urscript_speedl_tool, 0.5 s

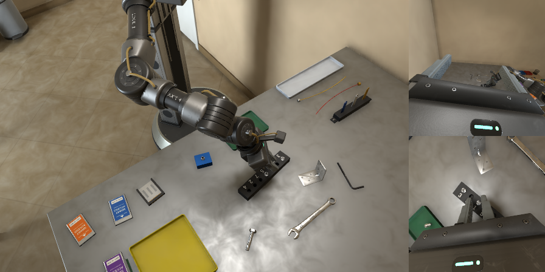R 124 810 491, 51 86 3, 7 0 -100, 20. L 166 315 965, 37 7 -93, -93 3 -37, 110. Camera 862, -8 80 60, 100 9 0

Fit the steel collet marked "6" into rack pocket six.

speedl(in_tool([-0.101, -0.042, -0.116, -0.17, -0.01, 0.28]), a=5) # right
rq_move(208) # right
speedl(in_tool([0.000, 0.000, 0.000, 0.00, 0.00, 0.00]), a=5) # left
rq_move(0) # left
